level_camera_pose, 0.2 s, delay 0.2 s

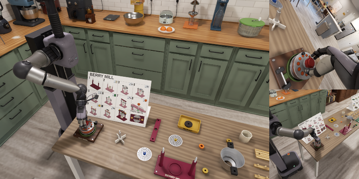R -302 827 687, 0 100 0, 1 0 -100, 40, tips 12 13 104, 20 66 106, 5 66 105, -8 34 55. Base. Camera 921, -1 64 77, 100 1 0
R424707422500600500501500400040t500500500i500500500m500500500r500500500 B500500500

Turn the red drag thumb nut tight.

R424707422500600500573500431040t500499500i500501500
